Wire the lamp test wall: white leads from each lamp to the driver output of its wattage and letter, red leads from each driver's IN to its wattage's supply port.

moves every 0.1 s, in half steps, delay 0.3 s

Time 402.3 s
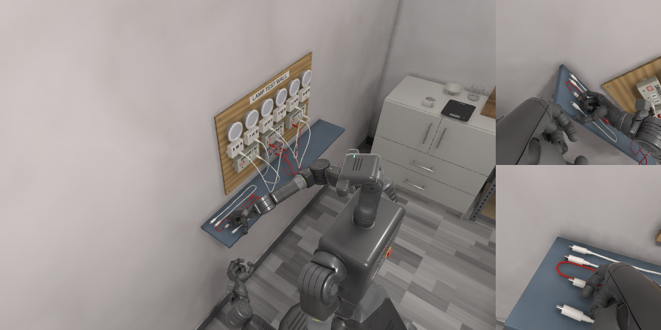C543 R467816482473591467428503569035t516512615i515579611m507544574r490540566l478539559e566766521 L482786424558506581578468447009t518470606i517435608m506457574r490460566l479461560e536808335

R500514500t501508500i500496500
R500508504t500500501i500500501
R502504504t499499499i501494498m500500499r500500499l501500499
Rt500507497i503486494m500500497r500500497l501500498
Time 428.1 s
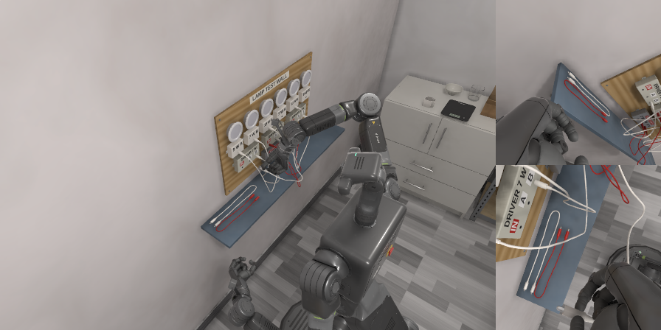C543 R501738497423554466537582545000t518536606i520556608m507545562r490544556l478542551e603685527 L484786426558506581578468447009t518470606i517435608m506457574r490460566l479461560e539807339

B500445501
B500440500
B501436500
B501432500
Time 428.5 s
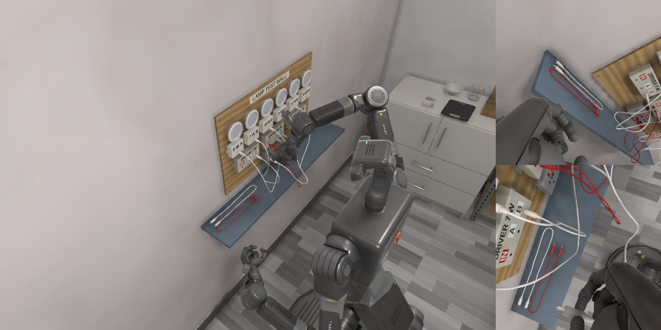C543 R512738511423553465537582544000t518536606i520556608m507545562r490544556l478542551e613685540 L496786440558506581578468447009t518470606i517435608m506457574r490460566l479461560e550808352

B500429501
B500428501
Rt502509495i501491494 B500428501
B500428500
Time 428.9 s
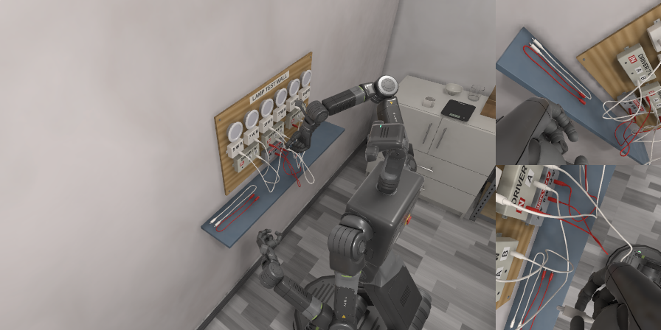C543 R529738531423553465537582544000t518536606i520556608m507545562r490544556l478542551e630685560 L512786460558506581578468447009t518470606i517435608m506457574r490460566l479461560e566807372

B500429500
B501433500
B501435501
B500439501
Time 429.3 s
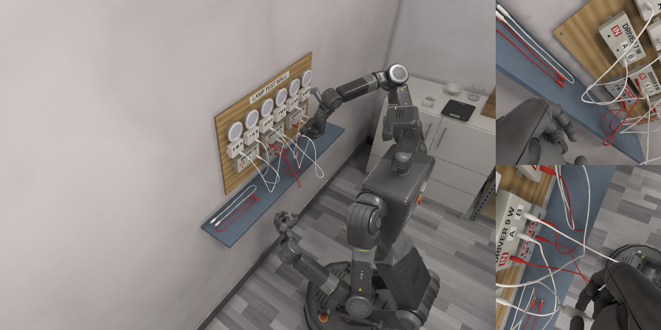C543 R547738554423553465537582544000t518536606i519556608m507545562r490544556l478542551e648685583 L531786483558506582578468447009t518470606i517435608m506457574r490460566l479461560e586807395

B500444501
B500449500
B500456500
B500464500
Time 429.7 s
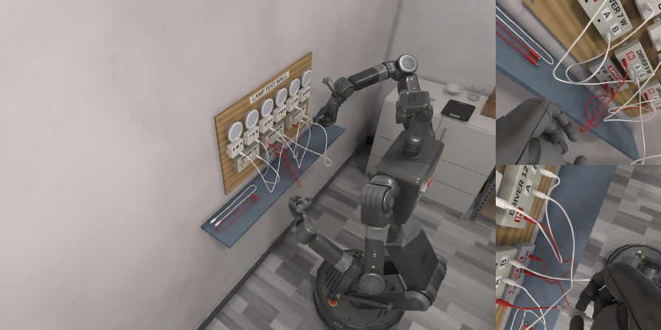C543 R564738576423553465537582544000t518536606i519556608m507545562r490544556l478542551e665685604 L548786504557506582579468447009t518470606i517435608m506457574r490460566l479461560e602807416

B500471500
B500478500
B500486500
hold
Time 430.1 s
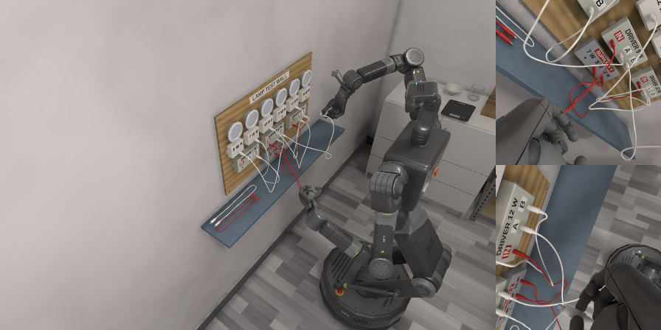C543 R577738590423553465536582544000t518536606i519556608m507545562r490544556l478542551e676685619 L560786519557506582579468447009t518470606i517435608m506457574r490460566l479461560e614807430

hold
hold
hold
hold
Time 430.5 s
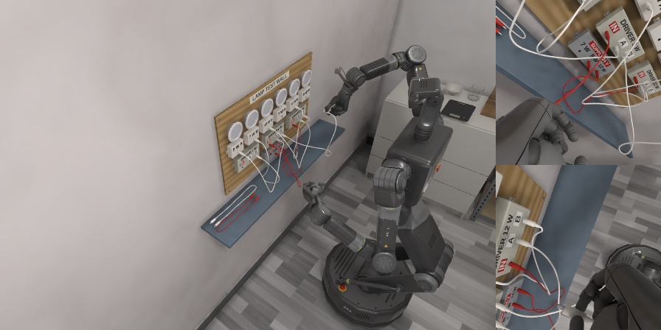C543 R581738595423553465536582544000t518536606i519556608m507545562r490544556l478542551e680685624 L564786524557506582579468447009t518470606i517435608m506457574r490460566l479461560e618807435

hold
hold
hold
hold
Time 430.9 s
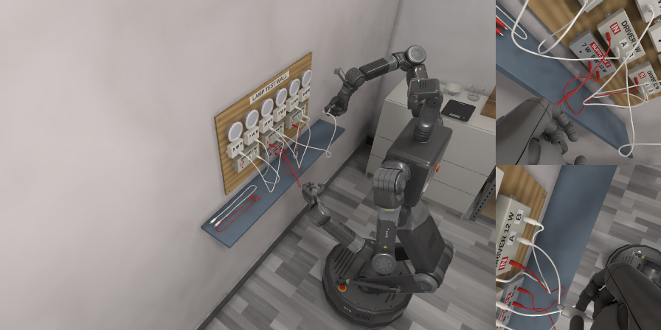C543 R580738594423553465537582544000t518536606i519556608m507545562r490544556l478542551e680685624 L564786523557506582579468447009t518470606i517435608m506457574r490460566l479461560e618807435

hold
R501502530
R501504566
R503510608
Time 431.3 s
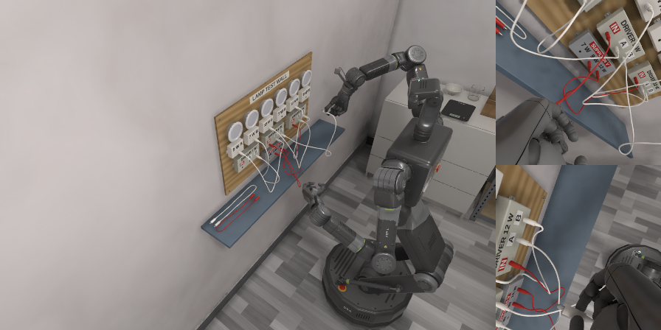C543 R580738594423553465537582544000t518536606i519556608m507545562r490544556l478542551e681685624 L564786523557506582579468447009t518470606i517435608m506457574r490460566l479461560e618807435

R500512630
R493514624e511536523
R480514599e493524514
R469514573t501510496i502490494m500500501e476516507
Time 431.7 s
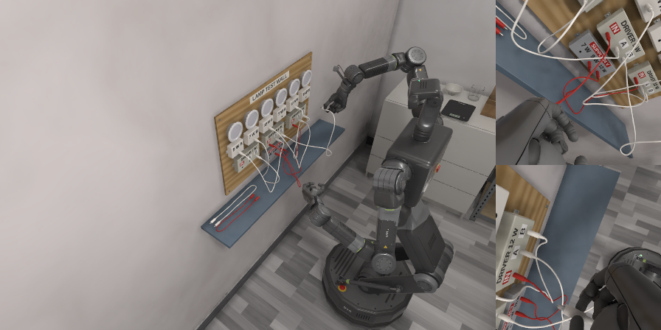C543 R580739605423553465537582544000t518536606i519556608m507545562r490544556l478542551e683689627 L564786523557506582579468447009t518470606i517435608m506457574r490460566l479461560e618807435

R459512560
R458512554t501512494i502488492
R460510546t501509496i502491495m500501500
R475508529t501510495i501490493
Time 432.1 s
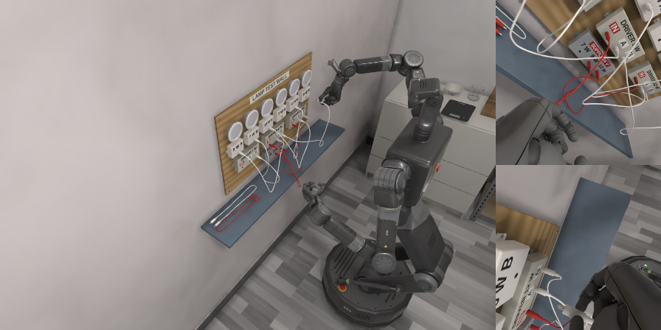C543 R578741624423553465537582544000t518536606i519556608m507545562r490544556l478542551e683695630 L564786523557506582579468447009t518470606i517435608m506457574r490460566l479461560e618807435

R489504512500502502500t501509496i499490494
Ri502491494
hold
hold
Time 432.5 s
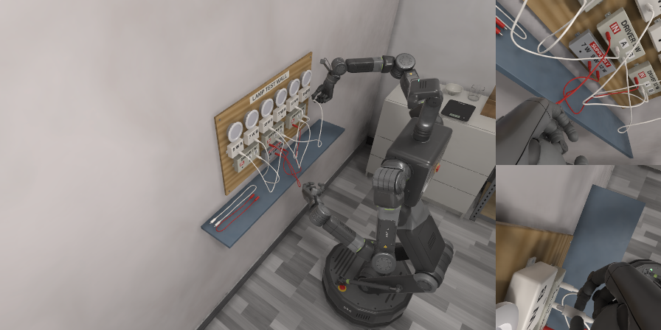C543 R570744634423554465537582544000t518536606i519556608m506545563r490544556l478542551e675699631 L564786523557506582579468447009t518470606i517435608m506457574r490460566l479461560e618807435

R500498502
hold
hold
hold
